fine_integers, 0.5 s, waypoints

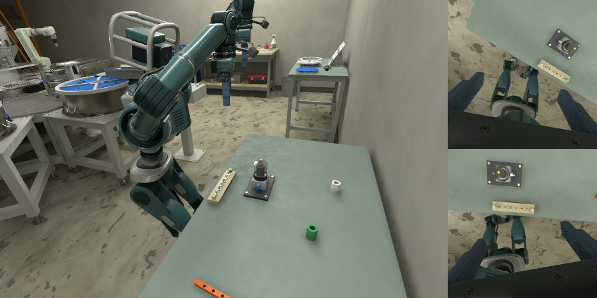R 352 -225 421, 0 0 -100, 0 -100 0, 110. L 412 55 480, 0 0 -100, 0 -100 0, 110. Base. Camera 397 -976 645, -8 87 -49, 100 6 -5
35186,-22483,42097,-31409,3,9,11000,41215,5456,48014,-31415,1,36,11000,0,0,0

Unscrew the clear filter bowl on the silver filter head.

35132,-22411,42137,-31413,10,10,11000,41162,5531,48039,-31414,5,45,11000,6840,-5960,894
